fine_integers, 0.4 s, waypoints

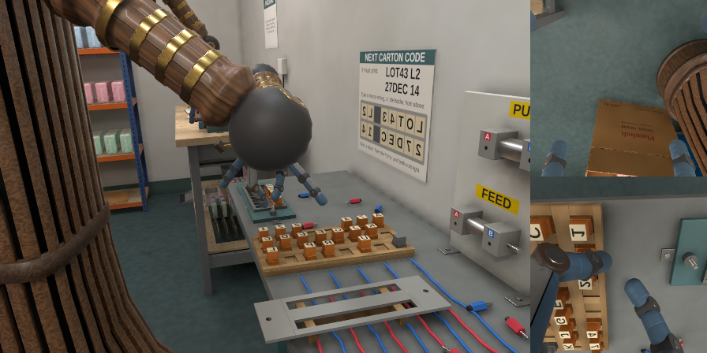R 414 70 927, 2 2 -100, 57 82 2, 26, tips 0 -23 179, 145 0 158, 0 23 179, -146 0 158. L 211 743 1023, 0 0 -100, 93 -38 0, 195, tips 0 110 179, 110 0 179, 0 -110 179, -110 0 179. Base. Camera 413 -862 1271, -1 96 -30, 100 -1 -5
41366,7006,92711,9427,29829,322,2643,0,-2311,17860,14531,-14,15798,17,2291,17888,-14568,5,15782,21125,74330,102290,-26054,-17534,28,19540,0,10972,17885,10984,-2,17879,-2,-10978,17882,-10983,1,17878,0,0,0

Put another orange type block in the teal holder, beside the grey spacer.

41377,-8699,91112,2050,31284,90,2641,0,-2252,17862,14477,-16,15845,25,2280,17891,-14559,5,15791,21111,74311,102289,-26046,-17530,27,19540,0,10975,17883,10983,0,17879,-2,-10980,17880,-10984,2,17878,4,-2,-1
